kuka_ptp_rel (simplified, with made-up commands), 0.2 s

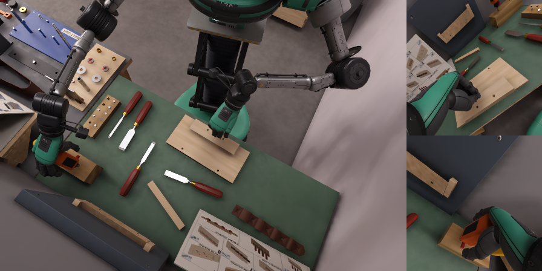R joints 50 39 -31 70 34 -68 26, 646 -373 975, 1 1 -100, 96 -26 1, 74, tips 15 2 124, 21 91 125, 4 92 125, -12 92 122, -28 93 108. L joints 46 46 -67 126 32 -74 53, 393 58 929, -6 0 -100, -93 36 5, 0, tips 13 -49 121, 22 -49 125, 3 -49 124, -13 -51 122, -28 -53 110. Torso joints 337. Base. Camera 714 62 1732, -33 -5 -94, -25 97 4

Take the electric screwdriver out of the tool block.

R: PTP_REL {A1 -0.03, A2 0.04, A3 0.01, A4 0.09, A5 0.01, A6 -0.03, A7 0.03}
R: GRIP(73.6)
R: SET_index({index_x 0.0, index_y -1.6, index_z 0.0})
R: SET_middle({middle_x 0.0, middle_y -1.5, middle_z 0.0})
R: SET_ring({ring_x 0.0, ring_y -1.4, ring_z 0.0})
R: SET_little({little_x 0.5, little_y -3.5, little_z 1.0})
L: PTP_REL {A1 -0.01, A2 0.02, A3 0.00, A4 0.05, A5 -0.02, A6 -0.02, A7 0.02}
